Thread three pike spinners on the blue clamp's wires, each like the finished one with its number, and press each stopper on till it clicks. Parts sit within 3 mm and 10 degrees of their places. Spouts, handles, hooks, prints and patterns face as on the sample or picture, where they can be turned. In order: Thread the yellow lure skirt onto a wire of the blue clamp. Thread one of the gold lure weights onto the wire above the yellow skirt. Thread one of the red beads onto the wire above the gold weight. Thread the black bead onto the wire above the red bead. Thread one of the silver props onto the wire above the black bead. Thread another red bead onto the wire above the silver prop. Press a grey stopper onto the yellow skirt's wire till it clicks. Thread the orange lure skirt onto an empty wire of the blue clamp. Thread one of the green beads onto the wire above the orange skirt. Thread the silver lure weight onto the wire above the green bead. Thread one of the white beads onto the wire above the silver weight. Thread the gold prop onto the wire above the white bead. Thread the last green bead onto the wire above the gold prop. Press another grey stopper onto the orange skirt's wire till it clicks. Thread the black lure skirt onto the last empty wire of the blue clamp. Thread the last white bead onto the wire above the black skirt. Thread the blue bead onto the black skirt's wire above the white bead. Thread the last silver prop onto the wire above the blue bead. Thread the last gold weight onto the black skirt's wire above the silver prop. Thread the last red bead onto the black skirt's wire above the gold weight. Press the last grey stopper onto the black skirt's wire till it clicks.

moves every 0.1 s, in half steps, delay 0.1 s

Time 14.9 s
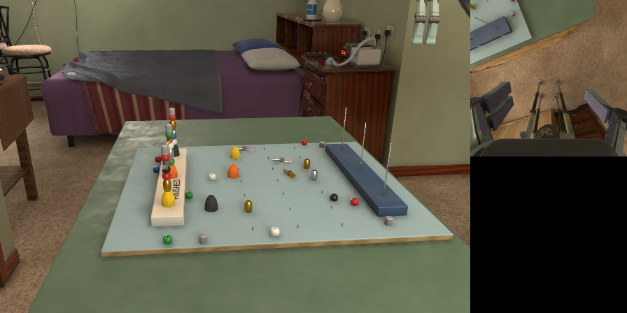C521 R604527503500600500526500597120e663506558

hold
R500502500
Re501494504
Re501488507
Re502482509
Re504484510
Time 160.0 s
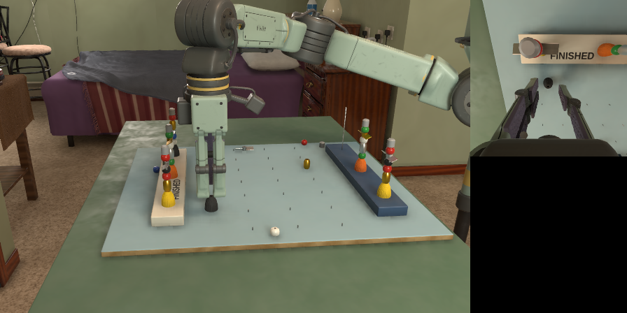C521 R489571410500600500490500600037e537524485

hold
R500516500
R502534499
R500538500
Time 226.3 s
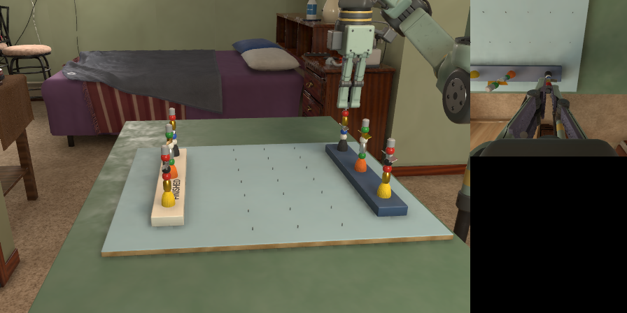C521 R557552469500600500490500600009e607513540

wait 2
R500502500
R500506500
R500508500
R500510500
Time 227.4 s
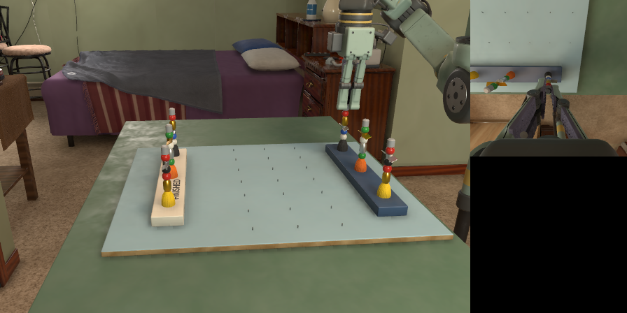C521 R557553469499600500490500600009e607514541

hold
R502514499
R502508499
R502502499
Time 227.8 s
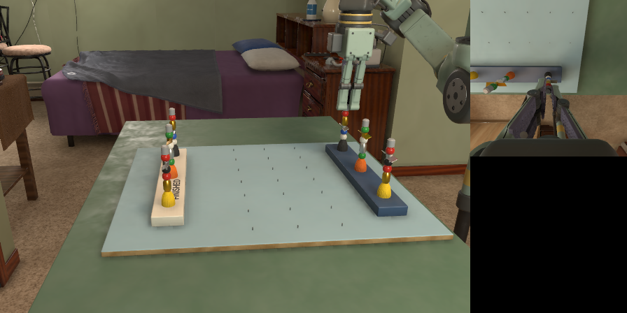C521 R557553469499600500490500600009e607514541

R502498499
hold
hold
R500500500500500500500
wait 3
R500500500500500500514
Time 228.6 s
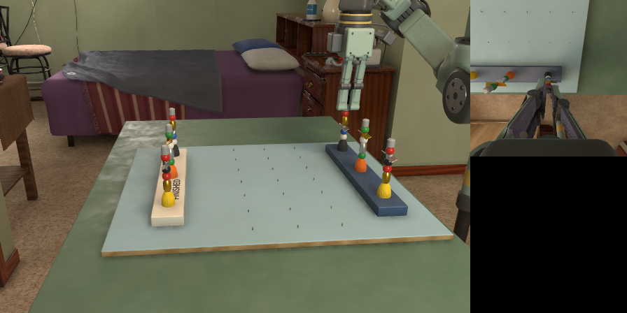C521 R557553469500600500490500600009e606514541

R502500499
hold
R501500502
hold
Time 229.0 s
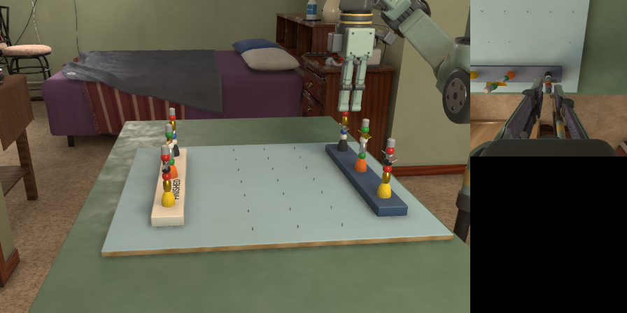C521 R557553468500600500490500600023e606514541

hold
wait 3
R499500498
hold
hold
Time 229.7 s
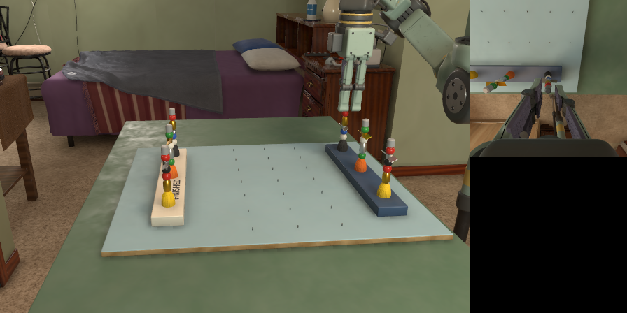C521 R557553469500600500490500600023e607514541

hold
R500488500
R500472500499500498540
R500452500500500500540
R500440500500500500540e499472487
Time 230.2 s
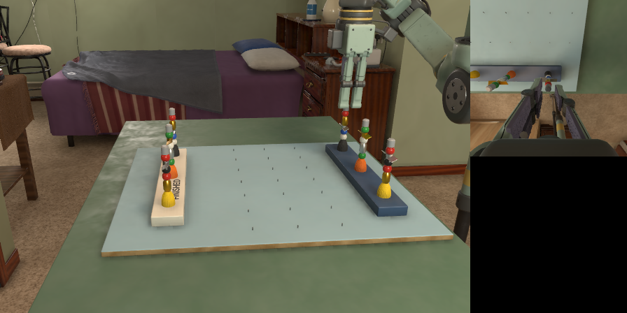C521 R557550469500600500490500600023e606513540

R500440500500500500540
R500450500500500500540e486488491
R500466500500500500537e486498496
R500478500e490496495
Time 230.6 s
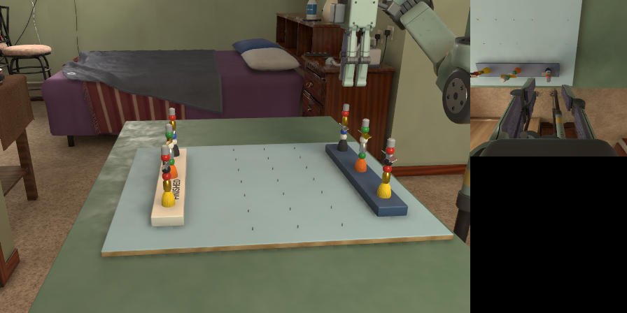C521 R557538469500600500490500600052e605509538

hold
hold
hold
R500500500
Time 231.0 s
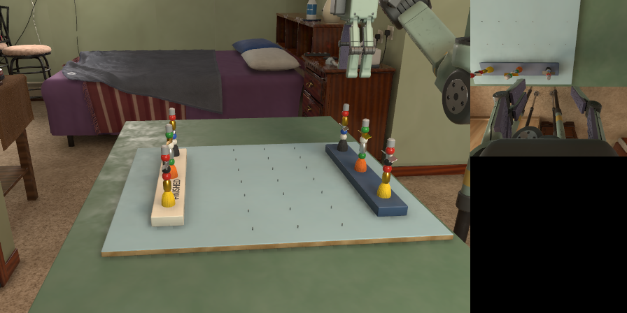C521 R557535469500600500490500600080e604509538

hold
hold
hold
hold
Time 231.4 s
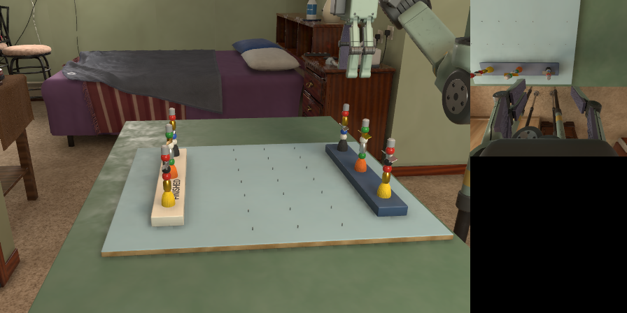C521 R557535469500600500490500600080e604509538

hold
hold
hold
hold
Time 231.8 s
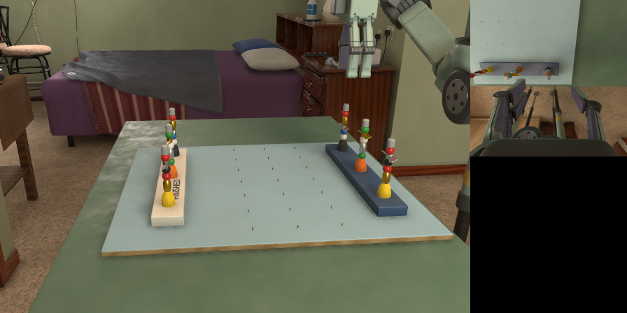C521 R557535469500600500490500600080e604509538

done
